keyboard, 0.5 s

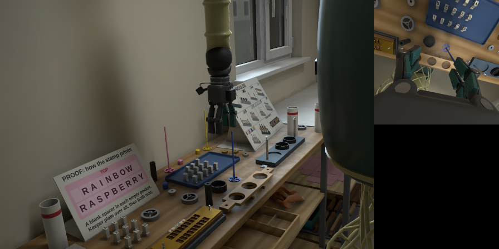R 92 336 1125, 0 100 1, 60 -1 80, 77. Camera 558, -2 27 96, 100 8 0

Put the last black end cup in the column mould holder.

> a24 f78 s24
